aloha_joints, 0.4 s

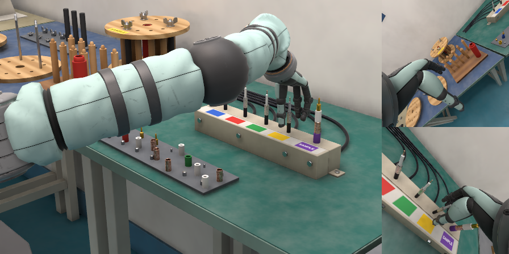R joints 106 51 -90 65 -117 63 -153, 729 -196 85, 0 0 -100, 100 0 0, 45, tips 12 13 107, 19 72 108, 4 68 109. L joints -14 93 75 107 140 -123 61, 374 466 290, 0 0 -100, -100 0 0, 81, tips 13 10 103, 18 -89 104, 3 -90 105. Torso joints 163. Base. Camera -185 -946 544, 61 70 -38, 75 -66 -2
[-0.243, 1.626, 1.300, 1.862, 2.447, -2.139, 1.060, 1.00, 0.013, 0.010, 0.103, 0.018, -0.089, 0.104, 0.003, -0.090, 0.105, 1.856, 0.893, -1.579, 1.139, -2.034, 1.098, -2.663, 0.55, 0.012, 0.013, 0.107, 0.019, 0.072, 0.108, 0.004, 0.068, 0.109, 0.163, 0.000, 0.000, 0.000]

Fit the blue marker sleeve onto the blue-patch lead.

[-0.243, 1.625, 1.301, 1.863, 2.447, -2.139, 1.061, 1.00, 0.013, 0.010, 0.103, 0.018, -0.089, 0.104, 0.003, -0.090, 0.105, 1.858, 0.893, -1.579, 1.141, -2.035, 1.100, -2.661, 1.00, 0.013, -0.011, 0.103, 0.020, 0.089, 0.104, 0.005, 0.090, 0.105, 0.163, 0.000, 0.000, 0.001]
